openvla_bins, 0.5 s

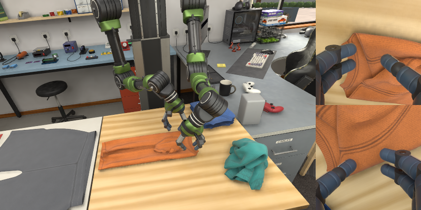R 79 106 868, 3 89 46, -96 -10 26, 31, tips 0 -24 146, 12 23 147, -12 23 147. L 137 177 778, 5 76 64, -98 16 -12, 31, tips 0 25 145, 12 -24 147, -12 -24 147. Base. Camera 632, -7 -83 -55

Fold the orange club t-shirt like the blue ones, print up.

157 133 137 124 110 117 62 128 128 128 128 128 128 128 128 128 128 129 129 128 128 128 63 128 128 128 128 128 128 128 128 128 128 128 128
